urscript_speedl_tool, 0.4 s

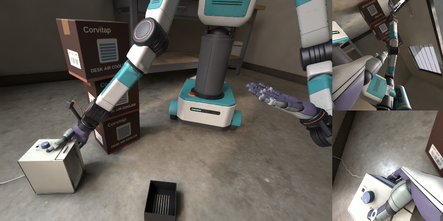R -386 442 443, -54 45 -71, -35 64 68, 93, tips 26 -11 121, 21 98 121, 4 99 123, -13 100 119, -28 98 100. L 346 118 428, -35 -94 5, 78 -32 -54, 27, tips 56 -104 74, 27 -141 92, 5 -150 97, -17 -142 92, -40 -121 80. Camera 575, 3 49 87, 100 -5 0

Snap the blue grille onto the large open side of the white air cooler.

speedl(in_tool([0.000, 0.000, 0.000, 0.00, 0.00, 0.00]), a=5) # right
rq_move(37) # right
set_thumb([0.000, 0.006, 0.001]) # right
set_index([0.000, 0.000, 0.000]) # right
set_middle([0.000, 0.000, 0.000]) # right
set_ring([0.000, 0.000, 0.000]) # right
set_little([0.000, 0.000, 0.000]) # right
speedl(in_tool([0.000, 0.000, 0.000, 0.00, 0.00, 0.00]), a=5) # left
rq_move(182) # left
set_thumb([0.000, 0.000, 0.000]) # left
set_index([0.000, 0.000, 0.000]) # left
set_middle([0.000, 0.000, 0.000]) # left
set_ring([0.000, 0.000, 0.000]) # left
set_little([0.000, 0.000, 0.000]) # left
